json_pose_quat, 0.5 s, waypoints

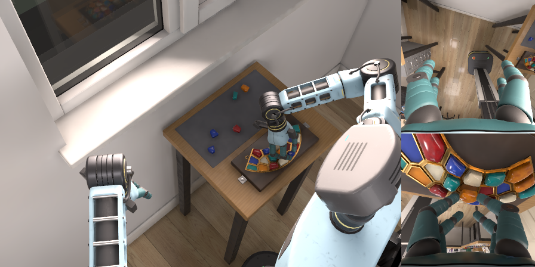R 272 -317 54, -41 -3 -91, 8 -100 0, 28, tips 19 -22 131, 19 22 131, -19 17 130, -19 -17 130. L 457 219 390, 0 0 -100, 0 -100 0, 112, tips 19 66 131, 19 -66 131, -19 -66 131, -19 66 131. Base. Camera 131 406 1366, 27 -41 -87, -81 -58 2
{"right": {"position": [0.272, -0.317, 0.054], "rotation": [0.008, 0.977, 0.042, -0.209], "gripper": 0.028, "thumb": [0.019, -0.022, 0.131], "index": [0.019, 0.022, 0.131], "middle": [-0.019, 0.017, 0.130], "ring": [-0.019, -0.017, 0.130]}, "left": {"position": [0.457, 0.219, 0.390], "rotation": [0.000, 1.000, 0.000, -0.001], "gripper": 0.112, "thumb": [0.019, 0.066, 0.131], "index": [0.019, -0.066, 0.131], "middle": [-0.019, -0.066, 0.131], "ring": [-0.019, 0.066, 0.131]}, "base": [0.000, 0.000, 0.000]}

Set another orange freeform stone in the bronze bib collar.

{"right": {"position": [0.272, -0.317, 0.048], "rotation": [0.008, 0.977, 0.041, -0.209], "gripper": 0.033, "thumb": [0.019, -0.026, 0.131], "index": [0.019, 0.026, 0.131], "middle": [-0.019, 0.020, 0.130], "ring": [-0.019, -0.020, 0.130]}}
